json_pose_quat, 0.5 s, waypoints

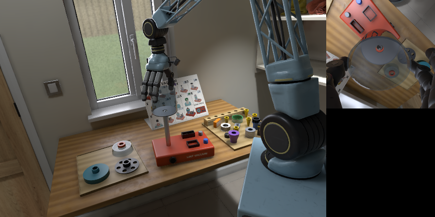R 586 -215 362, 0 0 -100, 16 99 0, 114, tips 0 -72 177, 30 95 175, 0 65 178, -30 95 175. Base. Camera 119 649 699, 44 -80 -40, -89 -44 -10
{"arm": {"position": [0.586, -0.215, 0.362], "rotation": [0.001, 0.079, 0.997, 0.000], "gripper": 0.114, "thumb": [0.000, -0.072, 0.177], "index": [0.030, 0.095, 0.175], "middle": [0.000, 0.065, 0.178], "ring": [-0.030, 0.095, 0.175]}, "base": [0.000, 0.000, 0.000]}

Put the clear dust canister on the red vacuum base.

{"arm": {"position": [0.585, -0.215, 0.235], "rotation": [0.003, 0.079, 0.997, 0.001], "gripper": 0.100, "thumb": [0.000, -0.062, 0.178], "middle": [0.000, 0.049, 0.179]}}
